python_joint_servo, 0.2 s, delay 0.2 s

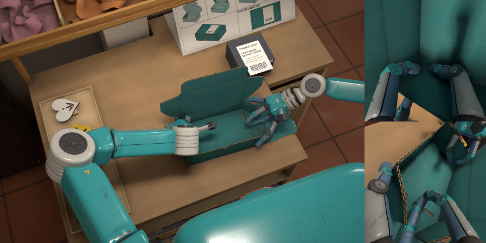R joints 44 57 -63 100 122 -39 18, 420 -123 35, 1 85 -52, 100 -1 0, 126, tips 0 -73 123, 5 0 124, 0 75 122, -4 0 123. L joints 84 36 -99 112 -137 67 -26, 466 83 30, 52 -8 -85, -62 -72 -32, 21, tips 0 21 124, 21 0 121, 0 -14 119, -15 0 120. Torso joints 473. Base. Camera -56 225 1168, 43 -13 -89, -33 -94 -2
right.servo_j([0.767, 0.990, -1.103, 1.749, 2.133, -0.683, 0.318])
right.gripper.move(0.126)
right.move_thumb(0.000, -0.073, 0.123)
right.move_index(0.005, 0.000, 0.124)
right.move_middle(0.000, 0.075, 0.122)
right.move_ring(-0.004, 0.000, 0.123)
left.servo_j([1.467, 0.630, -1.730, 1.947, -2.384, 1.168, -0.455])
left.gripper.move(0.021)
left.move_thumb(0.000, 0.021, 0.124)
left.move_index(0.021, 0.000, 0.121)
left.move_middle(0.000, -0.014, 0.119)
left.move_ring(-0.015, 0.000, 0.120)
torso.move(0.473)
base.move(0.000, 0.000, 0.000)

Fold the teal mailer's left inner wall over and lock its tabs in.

right.servo_j([0.766, 0.991, -1.105, 1.751, 2.131, -0.677, 0.322])
right.gripper.move(0.119)
right.move_thumb(0.000, -0.065, 0.125)
right.move_index(-0.005, 0.000, 0.118)
right.move_middle(0.000, 0.064, 0.126)
right.move_ring(0.005, 0.000, 0.118)
left.servo_j([1.466, 0.630, -1.730, 1.947, -2.385, 1.168, -0.454])
left.gripper.move(0.025)
left.move_thumb(0.000, 0.026, 0.123)
left.move_index(0.023, 0.000, 0.120)
left.move_middle(0.000, -0.013, 0.119)
left.move_ring(-0.013, 0.000, 0.119)
